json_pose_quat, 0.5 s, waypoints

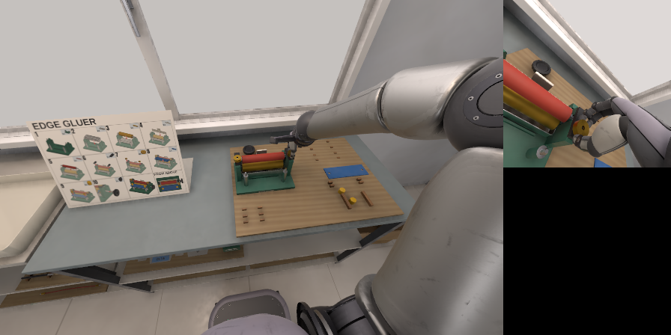R 534 -216 919, -1 0 -100, 96 -28 -2, 18, tips 11 24 104, 20 55 105, 4 55 104, -9 36 47. Base. Head -8 49. Camera 128 -13 1330, 65 -10 -75, -15 -99 0
{"arm": {"position": [0.534, -0.216, 0.919], "rotation": [0.006, -0.800, -0.600, 0.005], "gripper": 0.018, "thumb": [0.011, 0.024, 0.104], "index": [0.020, 0.055, 0.105], "middle": [0.004, 0.055, 0.104], "ring": [-0.009, 0.036, 0.047]}, "base": [0.000, 0.000, 0.000], "head": [-0.148, 0.849]}

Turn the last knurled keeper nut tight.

{"arm": {"position": [0.535, -0.215, 0.919], "rotation": [-0.001, -0.975, -0.223, 0.000], "gripper": 0.004, "thumb": [0.013, 0.029, 0.103], "index": [0.020, 0.053, 0.105], "middle": [0.004, 0.052, 0.104], "ring": [-0.009, 0.037, 0.046]}}
